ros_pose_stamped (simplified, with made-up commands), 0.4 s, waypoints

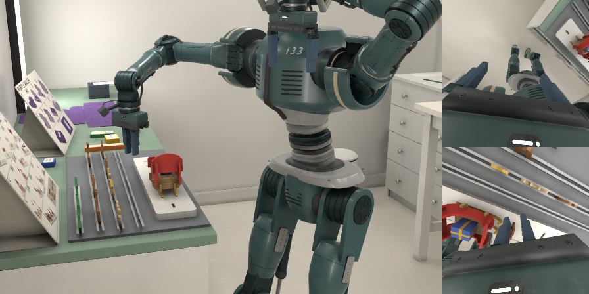R 359 -376 130, 0 1 -100, 21 -98 -1, 22. L 237 165 432, 0 0 -100, 0 -100 0, 110. Base. Camera 1205 1122 620, -60 -75 -27, -78 62 -1
right_pose: {position: {x: 0.3587, y: -0.3762, z: 0.1298}, orientation: {x: -0.994, y: -0.107, z: 0.002, w: 0.003}}
right_gripper: {position: 0.0216}
left_pose: {position: {x: 0.2368, y: 0.1655, z: 0.4317}, orientation: {x: 1.000, y: 0.000, z: 0.000, w: 0.001}}
left_gripper: {position: 0.1100}
base: {forward: 0.0000, left: 0.0000, turn_left: 0.000}

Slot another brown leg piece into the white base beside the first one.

right_pose: {position: {x: 0.4506, y: -0.3910, z: 0.1144}, orientation: {x: -0.896, y: -0.444, z: 0.001, w: 0.004}}
left_pose: {position: {x: 0.2366, y: 0.1657, z: 0.4309}, orientation: {x: 1.000, y: 0.001, z: 0.000, w: 0.001}}
base: {forward: -0.0001, left: -0.0001, turn_left: 0.000}
